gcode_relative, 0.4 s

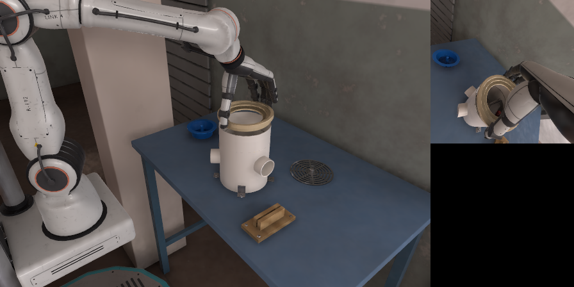R 558 -129 243, 1 -1 -100, 97 24 0, 136, tips 21 -23 171, 31 154 174, 6 156 175, -17 151 172, -40 145 147. Base. Camera -14 -768 664, 50 69 -53, 80 -60 -2

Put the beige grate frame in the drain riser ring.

G91 G1 X-0.2 Y1.2 Z-1.1
M100 (thumb) -0.1 -1.6 -0.2
M100 (index) -0.5 -1.0 0.3
